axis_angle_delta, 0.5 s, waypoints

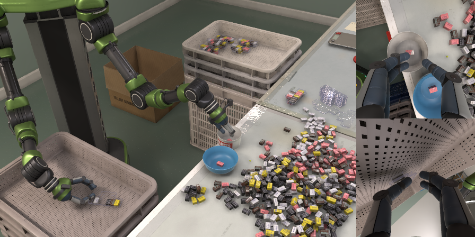R 671 139 725, -21 84 -50, -88 6 47, 16, tips 0 -16 146, 12 16 147, -12 16 147. L 556 716 839, -14 40 -91, 91 41 4, 25, tips 0 22 145, 12 -20 146, -12 -21 147. Camera 1771 403 1880, -79 7 -61, 14 99 -6

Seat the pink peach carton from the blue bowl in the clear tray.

right position: -0.1 0.1 -0.2; rotation: -0.36 0.93 0.09 0.3; gripper: 2.0; thumb: 0.0 -0.4 0.1; index: 0.0 -0.1 -0.1; middle: 0.0 -0.1 -0.1
left position: 8.9 -4.9 -1.0; gripper: 2.5; thumb: 0.0 0.0 0.0; index: 0.0 0.0 0.0; middle: 0.0 0.0 0.0
